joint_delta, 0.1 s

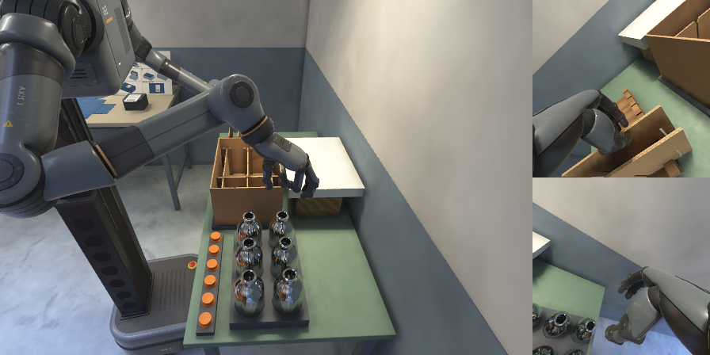R joints -12 56 -1 128 25 -77 55, 478 -403 446, -1 0 -100, 90 -44 0, 62, tips 17 8 123, 27 86 125, 6 86 124, -13 40 67. L joints -4 54 -30 82 46 -20 7, 470 440 162, 0 0 -100, -99 16 0, 11, tips 17 -32 124, 25 -59 125, 6 -59 125, -13 -40 66. Torso joints 913. Base. Camera 332 -850 832, 17 77 -61, 98 -21 1

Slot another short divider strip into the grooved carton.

Rt500500500i500500500m500500500r500500500 L512486487471504514488491t500495500i499505500m500505500r500500499 B500500500
